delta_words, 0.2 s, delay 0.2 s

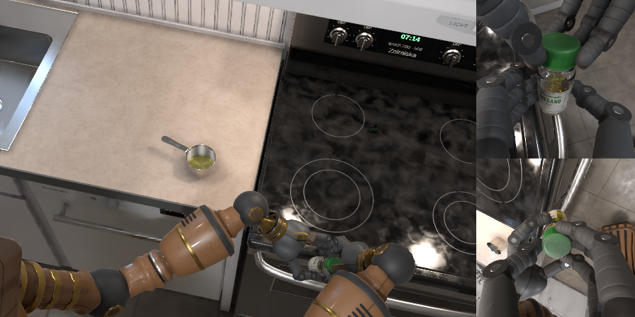R 289 1137 456, -22 91 35, 16 38 -91, 32, tips 0 -24 144, 23 9 146, 0 26 145, -23 10 146. L 271 1189 476, 75 60 -29, -48 19 -86, 35, tips 0 26 143, 23 -26 147, 0 -27 147, -23 -27 147. Camera 1306, 6 84 54, 100 -7 0

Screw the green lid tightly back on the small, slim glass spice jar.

R left 1 down 2 near 1 cw 1 tipleft 1 open 7t500496500i500504500m500503500r500504500 L right 1 up 1 away 1 ccw 1 close 15t500472488i500518494m500518494r500521493
